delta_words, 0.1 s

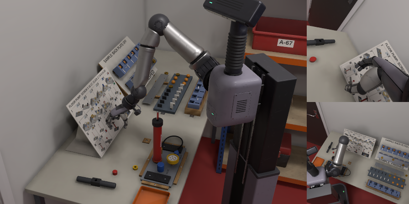R -158 957 1320, 0 100 0, -100 0 -1, 50, tips 13 8 104, 20 71 105, 5 70 105, -8 34 56. Base. Camera 1126, 0 53 85, 100 0 0

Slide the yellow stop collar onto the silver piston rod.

R left 9 down 24 away 17 ccw 13 open 1t500500500i500500500m500500500r500500500 B500500500
